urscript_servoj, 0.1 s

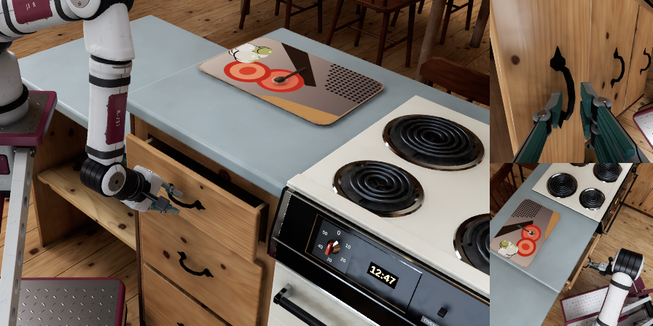R joints 122 58 -15 119 -88 -61 -84, 99 -419 59, 52 -53 -67, -47 48 -74, 24. Torso joints 415. Camera -1039 -451 977, 81 -9 -58, -7 -100 6
servoj([2.1353, 1.0169, -0.2701, 2.0738, -1.5411, -1.0620, -1.4696])
rq_move(205)
set_torso([0.415])

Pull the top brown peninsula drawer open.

servoj([2.1261, 1.0309, -0.2589, 2.0693, -1.5151, -1.0526, -1.4787])
